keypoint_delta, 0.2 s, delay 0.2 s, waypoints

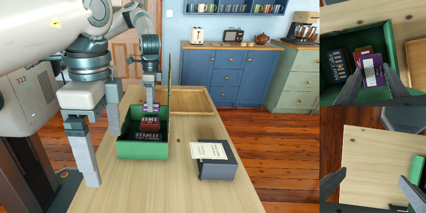R -109 261 266, 0 100 0, 5 0 100, 128. L -35 377 664, 0 100 1, 9 -1 100, 50. Base. Camera 497, 0 50 87, 100 -1 0

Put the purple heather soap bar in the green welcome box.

R500500500500500500500500500 L489502386495501496502501505 B500500500
